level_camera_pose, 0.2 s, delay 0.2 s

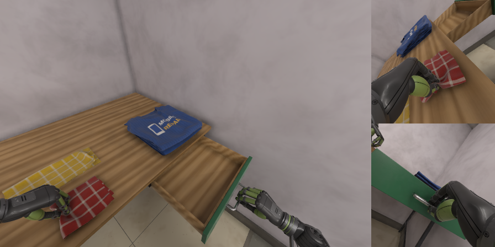R 220 583 279, -65 53 55, -41 -85 33, 3, tips 15 39 124, 21 57 126, 4 58 125, -13 58 122, -28 52 109. L -387 491 200, 10 99 13, -63 17 -76, 0, tips 15 -38 125, 21 -51 126, 3 -48 125, -12 -47 121, -28 -49 109. Base. Head 0 36. Camera 1295, 0 59 81, 100 0 0
R555646320435553555459415533003t500500500i500500500m500500500r500500500l500500500 L403623300510599513437517424000t500500500i500500500m500500500r500500500l500500500 B500500500 E500500

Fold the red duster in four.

R556645319435553555459415533000t506538478i498474488m501489494r501493497 L403623300510599513437517424002t501504498i500489500m500484500r499482502l499482501 E500501
